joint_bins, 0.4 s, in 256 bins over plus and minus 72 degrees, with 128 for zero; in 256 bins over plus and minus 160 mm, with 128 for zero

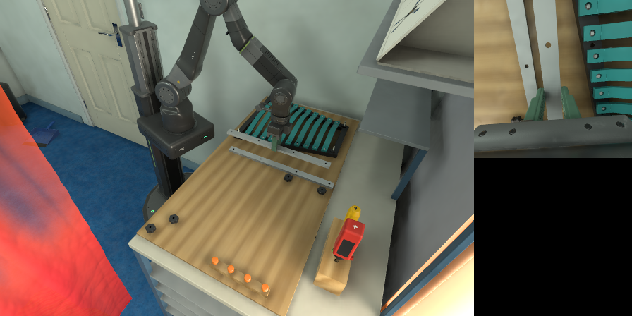R joints -25 38 89 0 52 7, 524 145 71, 0 0 -100, -30 95 0, 25. Torso joints 484. Base. Camera 1010 -538 745, -53 52 -67, 69 72 1

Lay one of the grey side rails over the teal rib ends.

116 124 123 128 137 126 0 128 128 128 128
